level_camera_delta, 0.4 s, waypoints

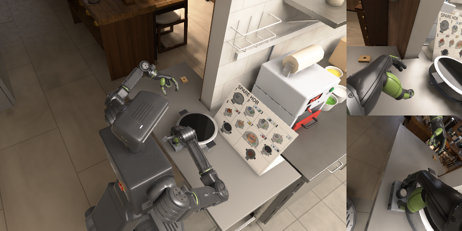R 35 1159 800, -2 100 1, -28 -2 96, 36, tips 13 21 124, 23 73 126, 5 71 125, -10 42 57, -22 41 52. L 10 1095 1124, 38 67 -63, -85 -1 -53, 62, tips 15 -8 125, 23 -85 125, 6 -86 125, -10 -40 66, -22 -40 59. Base. Camera 1205, 2 76 65, 100 -2 0

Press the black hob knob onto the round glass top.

R500501500500500500525t501488500i500512500m501514500r500499512l500498504 L500500500t500501500i500500500m500500500l501500500 B500500500
